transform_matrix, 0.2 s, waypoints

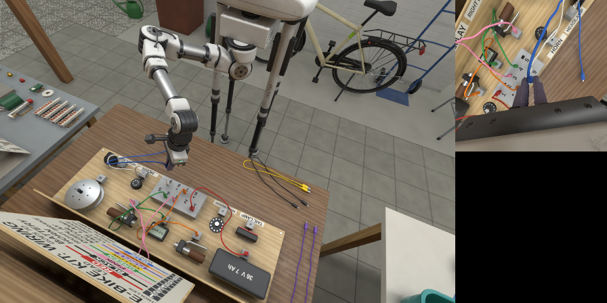R 756 -42 985, 24 -23 -94, -68 -74 1, 11. Base. Camera 1041 255 1658, -54 -16 -83, -41 91 9
matrix: 0.697 -0.676 0.240 0.756 -0.635 -0.737 -0.232 -0.042 0.334 0.010 -0.942 0.985; gripper: 0.011
base: 0.000 0.000 0.000

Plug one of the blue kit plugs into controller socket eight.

matrix: 0.722 -0.546 0.426 0.766 -0.464 -0.838 -0.288 -0.020 0.514 0.010 -0.858 0.958; gripper: 0.000
